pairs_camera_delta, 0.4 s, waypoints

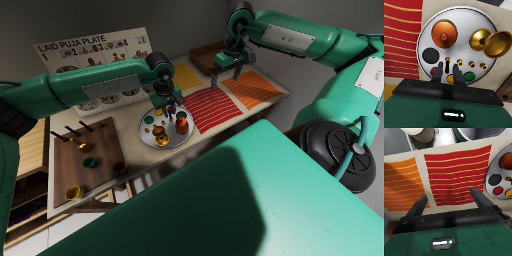R 139 -196 544, 0 54 84, -85 44 -29, 110. L -97 -66 559, 0 54 84, -86 43 -28, 25. Base. Head -32 57. Camera 1259, 0 -54 -84

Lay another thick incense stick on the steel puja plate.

R: position x=+0 y=+0 z=+0 | L: position x=-33 y=-29 z=-38 rotation rx=+0.0 ry=+0.1 rz=+0.0 grip=+3 | base forward=+0 left=+0 turn_left=+0.0
